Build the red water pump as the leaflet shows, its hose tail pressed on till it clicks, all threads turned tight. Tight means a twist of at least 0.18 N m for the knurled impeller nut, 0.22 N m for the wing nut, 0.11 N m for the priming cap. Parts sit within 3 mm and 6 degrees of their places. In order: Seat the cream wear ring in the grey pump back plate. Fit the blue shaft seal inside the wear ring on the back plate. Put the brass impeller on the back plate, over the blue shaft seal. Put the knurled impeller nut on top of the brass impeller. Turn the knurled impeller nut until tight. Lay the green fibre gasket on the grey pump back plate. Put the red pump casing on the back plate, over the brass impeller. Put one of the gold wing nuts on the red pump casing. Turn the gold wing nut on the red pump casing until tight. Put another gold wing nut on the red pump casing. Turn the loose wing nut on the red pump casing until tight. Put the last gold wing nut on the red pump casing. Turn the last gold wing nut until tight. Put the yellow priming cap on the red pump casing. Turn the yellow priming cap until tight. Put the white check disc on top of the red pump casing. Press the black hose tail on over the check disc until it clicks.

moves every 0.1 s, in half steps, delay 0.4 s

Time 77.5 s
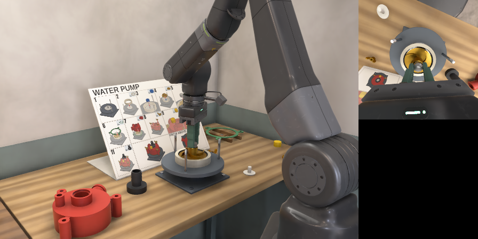C516 R515598504500600500450500414023e540474442

R502498496500614500500
R502498496500614500500
R502498496500614500500
R502498496498614501500
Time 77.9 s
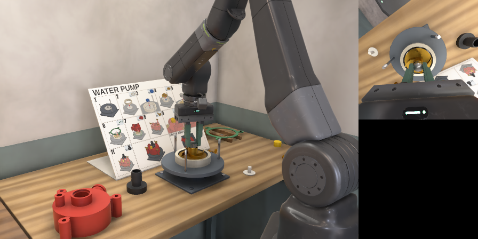C516 R515598504500600500402500480023e540474442

R500498497498614501500
R500498497500614500500
R500498497500614500500
R500498497500614500500
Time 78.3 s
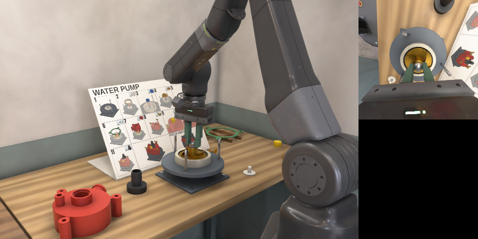C516 R515598504500600501420500560023e540474442

R500498497500614500500
R500498497500614500500
R500498497500606500500
R500498497500568500500
